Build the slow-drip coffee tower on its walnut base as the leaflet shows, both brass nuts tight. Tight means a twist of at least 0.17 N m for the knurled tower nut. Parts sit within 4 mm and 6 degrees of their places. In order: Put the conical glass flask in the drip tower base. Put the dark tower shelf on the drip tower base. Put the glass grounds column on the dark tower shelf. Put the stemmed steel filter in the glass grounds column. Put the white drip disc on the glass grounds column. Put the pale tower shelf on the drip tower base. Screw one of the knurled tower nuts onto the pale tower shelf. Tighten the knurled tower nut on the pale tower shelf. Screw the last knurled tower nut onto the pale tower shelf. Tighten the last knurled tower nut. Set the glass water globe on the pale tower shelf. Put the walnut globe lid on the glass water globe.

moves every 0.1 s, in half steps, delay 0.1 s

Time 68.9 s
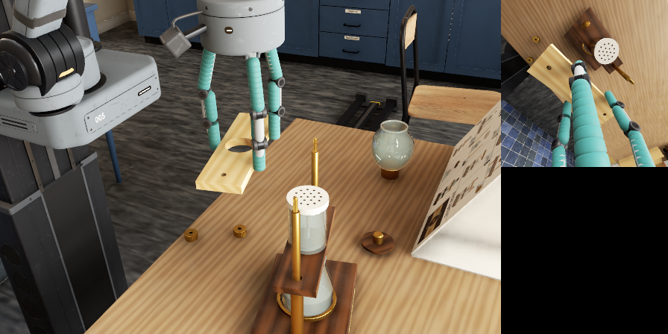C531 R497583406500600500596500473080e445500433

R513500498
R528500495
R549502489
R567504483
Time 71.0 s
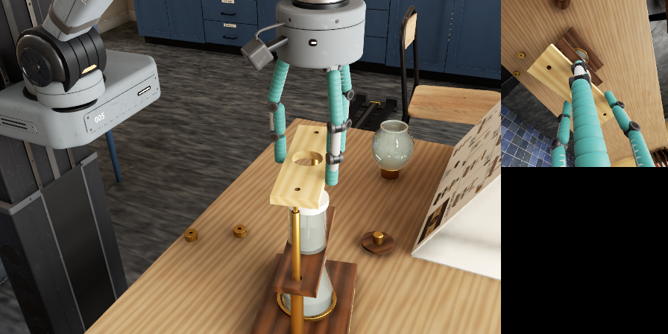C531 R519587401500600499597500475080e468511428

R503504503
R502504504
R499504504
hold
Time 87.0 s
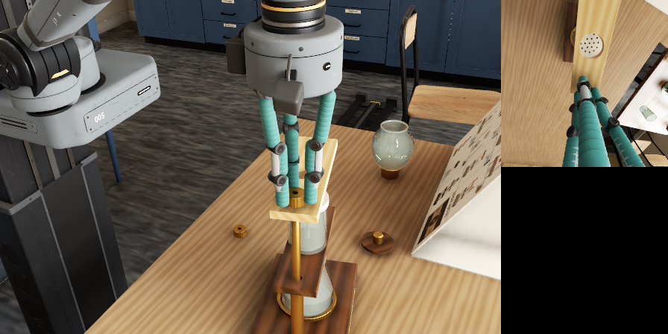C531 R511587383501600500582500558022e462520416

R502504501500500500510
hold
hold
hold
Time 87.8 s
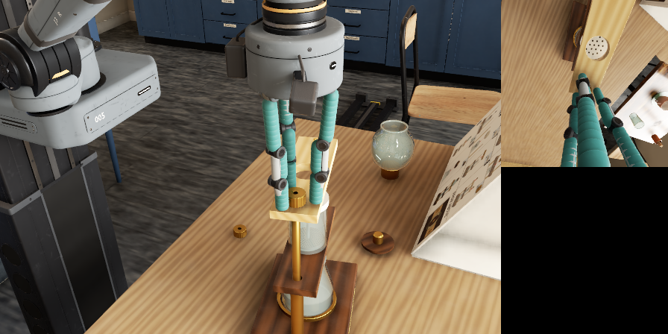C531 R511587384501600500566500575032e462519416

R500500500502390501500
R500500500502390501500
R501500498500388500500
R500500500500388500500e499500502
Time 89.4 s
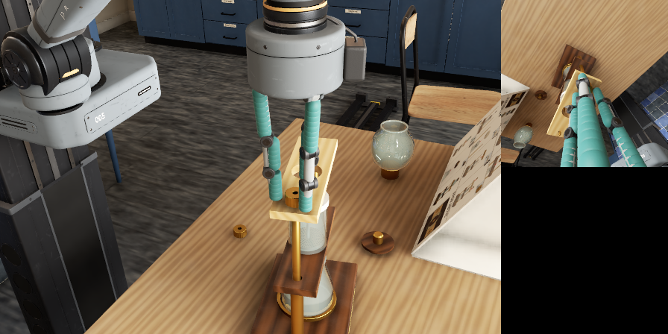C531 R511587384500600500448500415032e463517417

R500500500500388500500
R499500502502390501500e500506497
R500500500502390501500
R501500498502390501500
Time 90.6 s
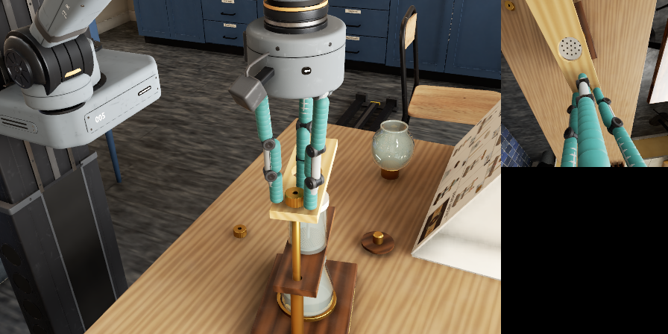C531 R511587384500600500599500514032e463516418

R500500500500500500500
hold
hold
R500500500500500500481
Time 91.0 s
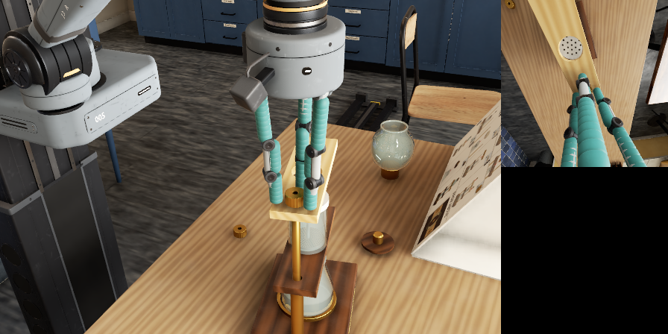C531 R511587384500600500599500515032e463516417

hold
hold
hold
hold
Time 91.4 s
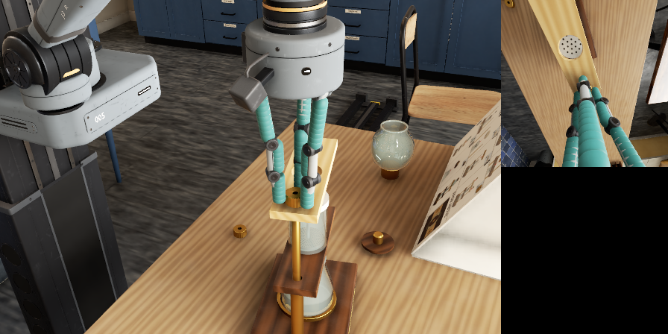C531 R511587383500600500599500515023e463516417

hold
hold
hold
R500500503500508500500
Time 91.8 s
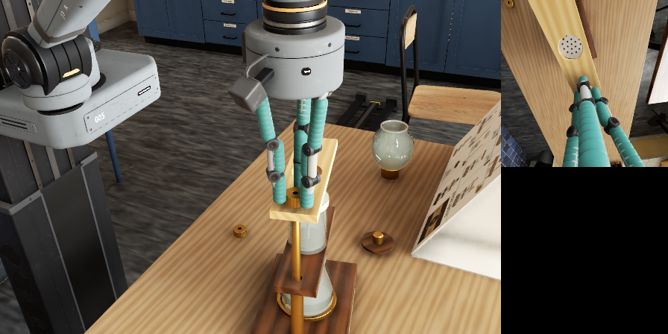C531 R511587383500600500599500515022e463516417

R500500503500546500500
R500500503500588500500
R500500503498608499500
R502500504498612499500
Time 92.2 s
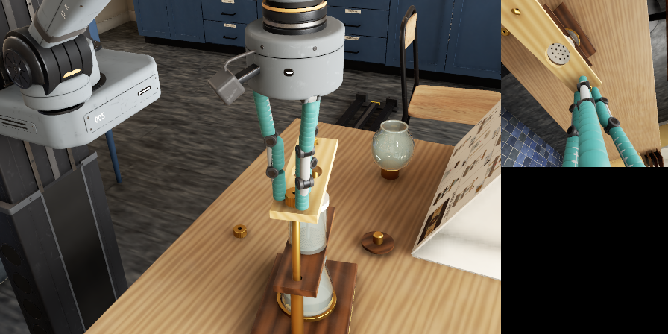C531 R511587383500600500596500472022e463516417

R502500504500612500500e500506497
R502500504500612500500
R502500501500612500500
R502500501500612500500
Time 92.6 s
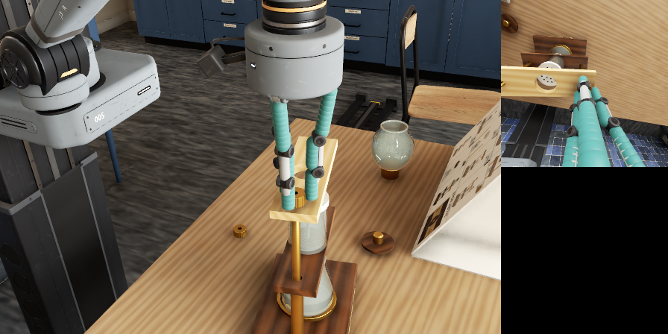C531 R511587383500600500544500410022e463517417

R502500501498612499500
R502500501498612499500
R502500501498610499500e498504499
R502500501498610499500
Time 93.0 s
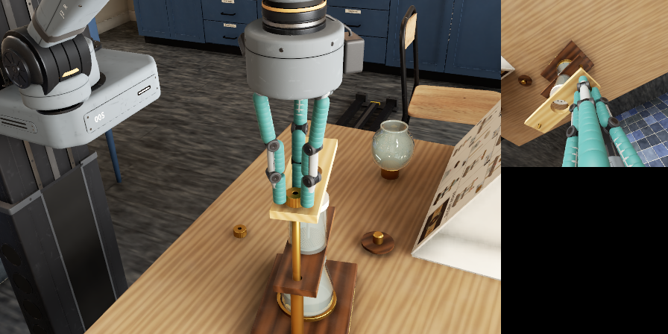C531 R511587383500600500462500407022e463516417

R502500501498612499500
R502500501498610499500
R502500501498610499500
R502500501498610499500e497506497
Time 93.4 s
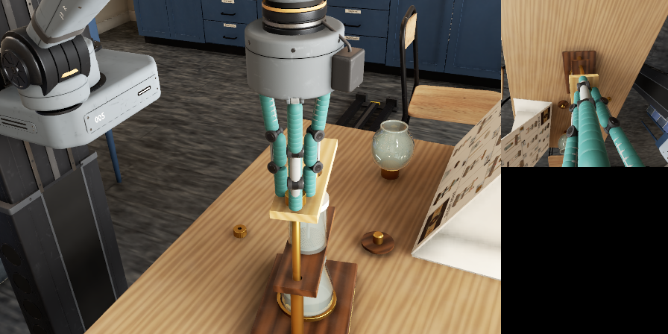C531 R511587384500600500406500465022e463517417

R502500501500612500500
R502500501500612500500
R502500501498610499500
R502500501498610499500
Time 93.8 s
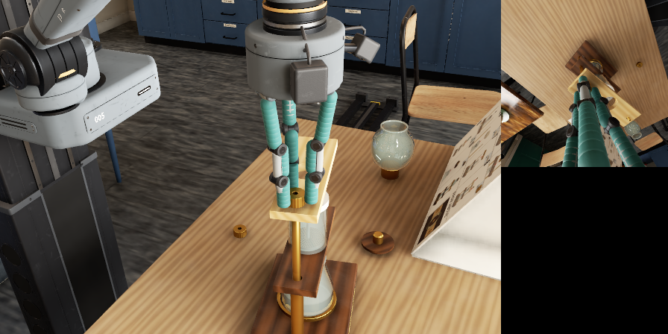C531 R511587383500600500411500546022e463518417

R500500503500612500500
R500500503500612500500e498504499
R500500503499610502500
R500500503499610502500
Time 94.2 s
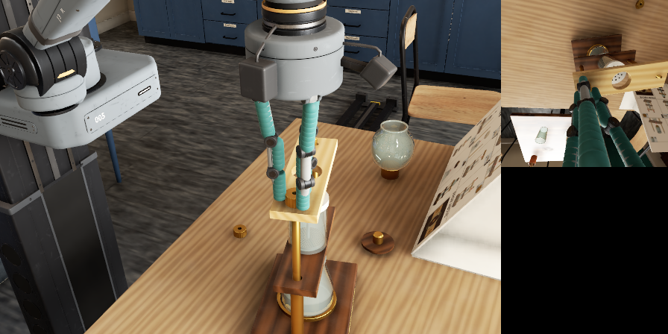C531 R511587383501600500474500597022e462518417

R500500503500612500500
R500500503498610499500e497508497
R500500503499610502500
R500500503500602500500
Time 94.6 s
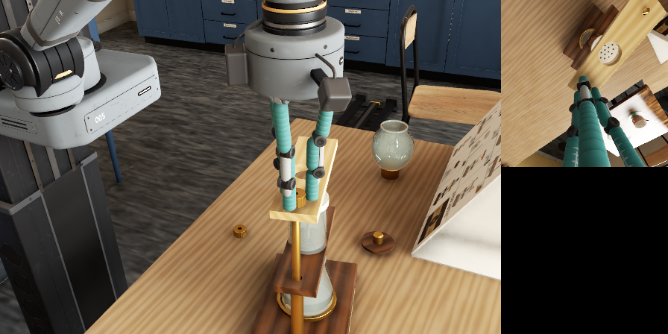C531 R511587383500600500554500584022e462519416

R500500503500564500500
R500500503500522500500
R500500503500504500500
hold
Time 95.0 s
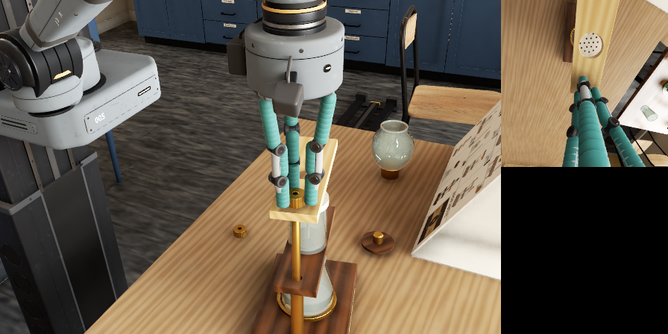C531 R511587383500600500582500557022e462519416

R500500503500500500510
hold
hold
hold
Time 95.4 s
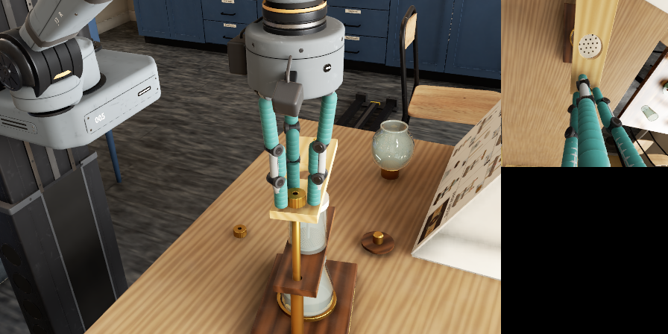C531 R511587384500600500583499556032e462519416

R498500499500492500500
R498500499500452500500
R500500500500412500500
R501500498500392500500
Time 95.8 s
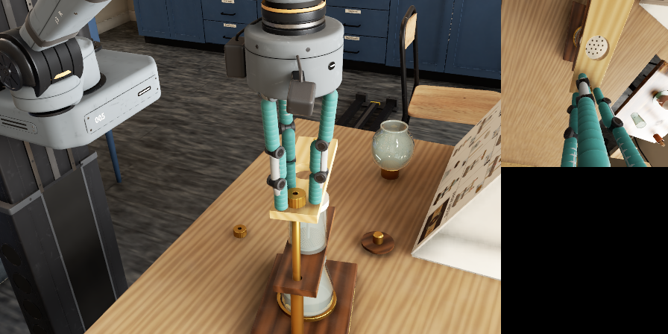C531 R511587384501600500566500575032e462519416

R501500498500390500500
R500498500500390500500
R500498500500388500500e498502499
R500500500502390501500
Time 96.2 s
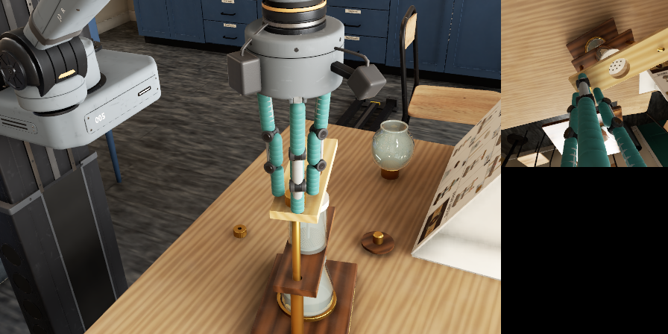C531 R511587384501600500490500600032e462518417

R500502500502390501500
R500500500500388500500
R500500500500390500500
R499500502500390500500
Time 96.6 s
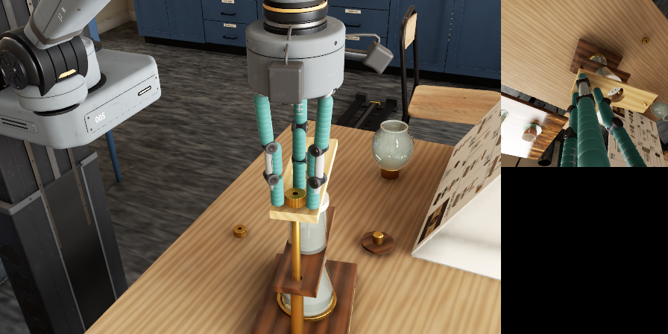C531 R511587384500600500420500559032e463517417

R500500500502390501500
R500500500502390501500e501504498
R500500500500390500500
R498500499500390500500
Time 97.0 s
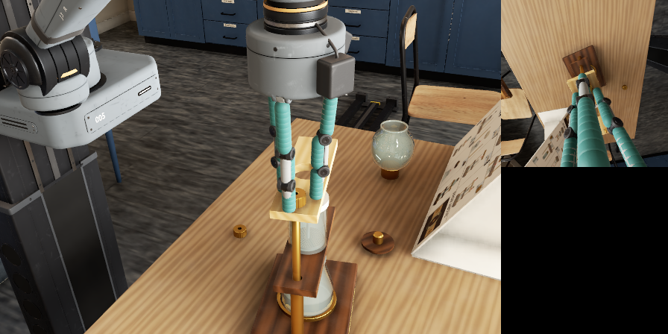C531 R511587384500600500402500481032e463517417

R500498500502390501500
R502500501502390501500
R502502501502388501500
R498500499500390500500
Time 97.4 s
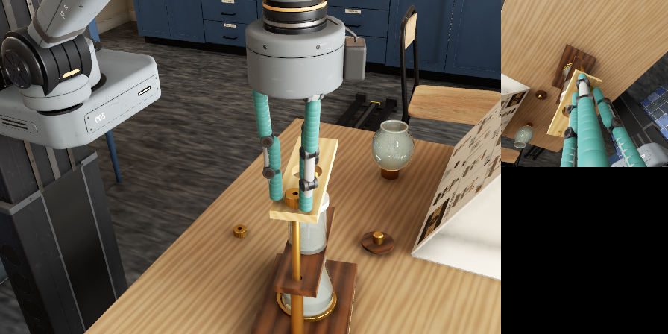C531 R511587384500600500448500414032e463516418

R498500499500390500500e498504496
R500500500502390501500
R500500500502390501500
R502500501502390501500
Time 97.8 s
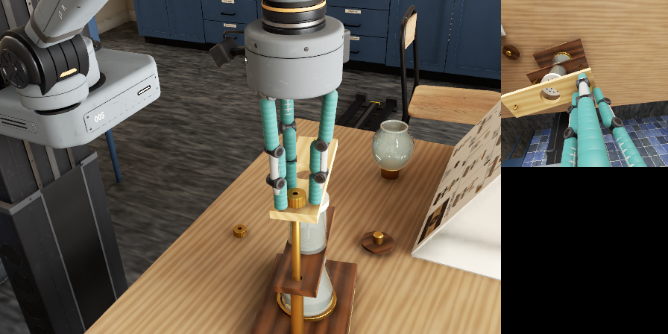C531 R511587383500600500528500404032e463517417

R500500500500390500500
R498500499500390500500
R498500499500390500500
R502500501502388501500e501506498
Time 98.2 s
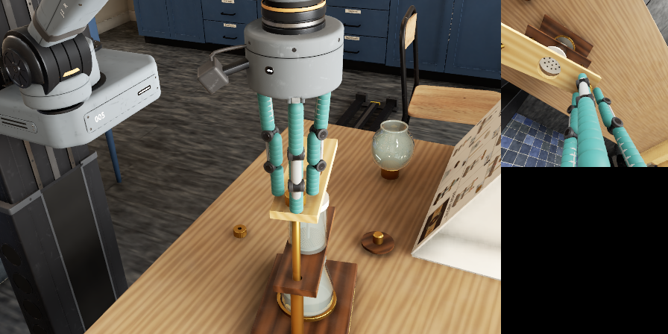C531 R511587384501600500590499456032e463516418

R502500501502396501500
R500500500500436500500
R498500499500478500500
hold
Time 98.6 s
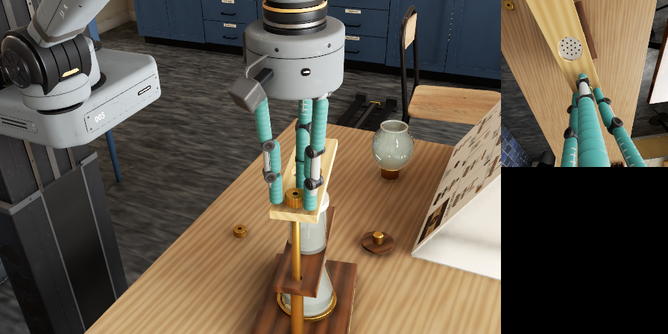C531 R511587384500600500599500514032e463516417

R500500500500500500500
R502500501500500500481
hold
hold
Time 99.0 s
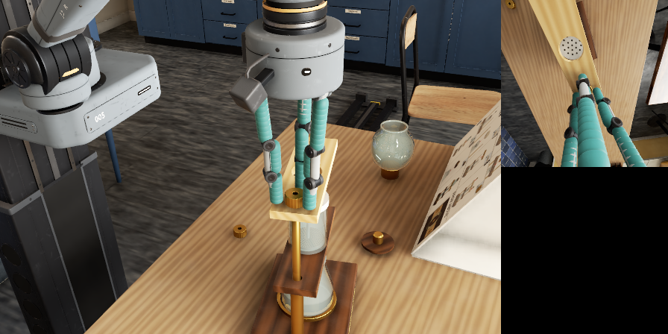C531 R511587384500600500599500515028e463516417

hold
R500500500
hold
hold
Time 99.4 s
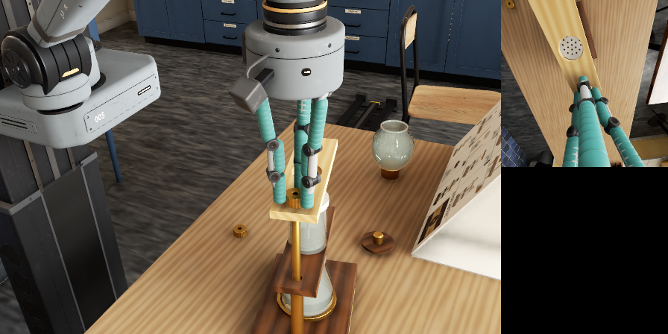C531 R511587384500600500599500515023e463516417

hold
R500500500500508500500
R500500500498546499500
R500500500498588499500
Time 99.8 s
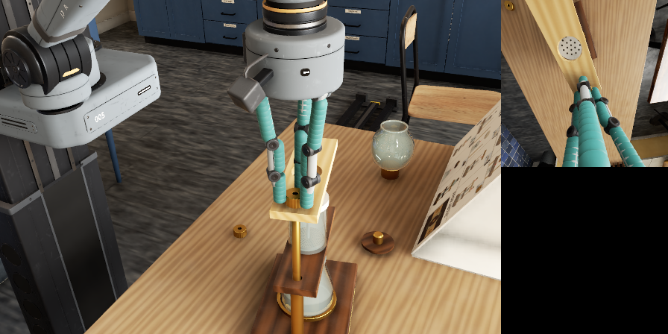C531 R511587384500600500600500508022e463516417

R500500500500606500500
R500500500500610500500e500506497
R499500502500612500500
R499500502500610500500
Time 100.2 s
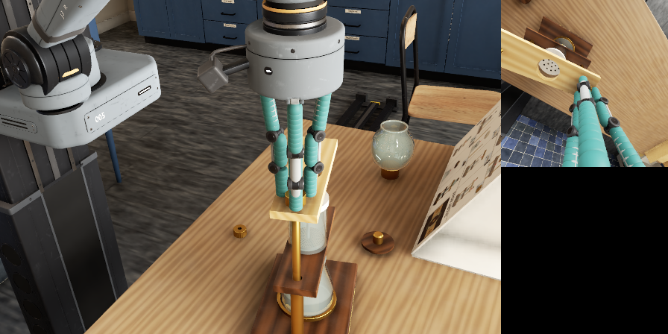C531 R511587383500600500576500435022e463516417

R499500502499610502500
R500500503499612502500
R500500503498610499500
R500500503498610499500e496504499
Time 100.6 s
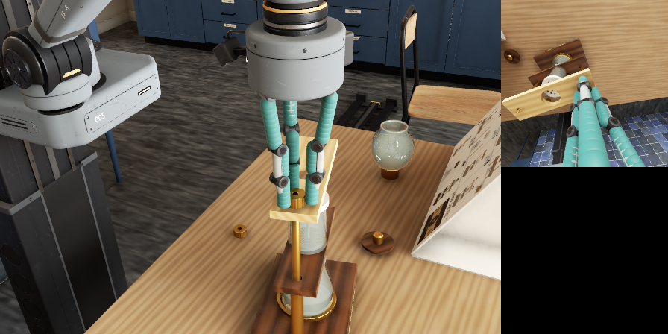C531 R511587383500600500503500400022e463516417

R500500503500610500500
R500500503500610500500
R500500503500612500500
R500500503500612500500
